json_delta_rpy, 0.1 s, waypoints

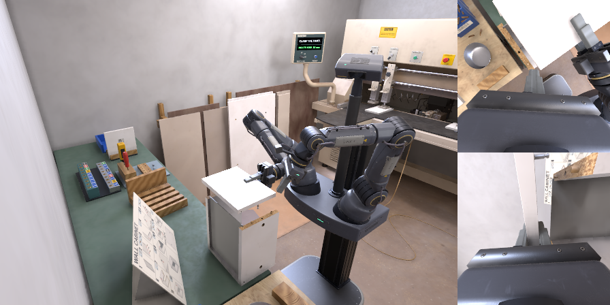R 548 -55 347, 100 0 -1, -1 -2 -100, 18. L 509 91 382, 31 -27 -91, -64 -76 0, 0. Base. Camera 1156 693 946, -51 -74 -43, -82 57 -1

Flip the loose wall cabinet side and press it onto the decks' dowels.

{"right": {"position": {"x": 1.1, "y": 18.0, "z": -5.9}, "rotation": {"roll": 0.6, "pitch": -0.6, "yaw": 0.5}, "grip": 0.00}, "left": {"position": {"x": -0.5, "y": 0.3, "z": -0.1}}, "base": {"forward": 0.6, "left": 0.2, "turn_left": 0.0}}
